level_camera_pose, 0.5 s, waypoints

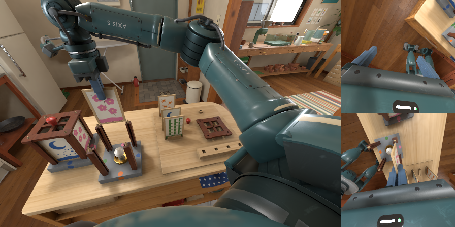R -220 215 349, 1 100 1, -21 -1 98, 4. L -500 186 -41, 0 100 0, 82 0 57, 110. Base. Head -35 40. Camera 528, 0 64 77, 100 0 0
R445554337501600501479499598004 L375546240500600500582500557110 B500500500 E500500

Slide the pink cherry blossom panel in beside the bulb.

R445557337501600501479499598000
